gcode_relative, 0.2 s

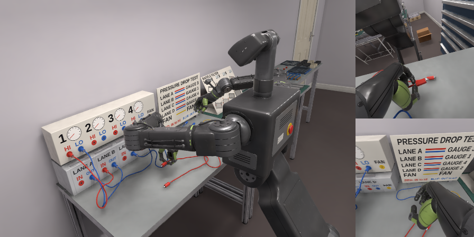R 475 -207 189, 12 57 -81, 94 -33 -10, 4, tips 17 33 107, 18 61 108, 6 43 74, -10 40 66, -22 39 59. L 393 141 72, -3 31 -95, 97 23 5, 0, tips 17 -36 106, 19 -54 108, 7 -45 63, -10 -42 57, -22 -42 51. Base. Camera -299 785 738, 62 -66 -42, -75 -66 -6

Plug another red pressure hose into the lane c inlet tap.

T1 G91 G1 X-0.3 Y0.3 Z0.2 A0.0 B0.0 C0.0 S4.4
T2 G91 G1 X-2.3 Y13.7 Z30.4 A0.4 B-0.8 C13.6 S0.0
T2 M100 (thumb) 0.3 -2.4 -0.2
T2 M100 (index) 0.5 2.3 -0.9
T2 M100 (ring) -0.1 -1.1 -1.1
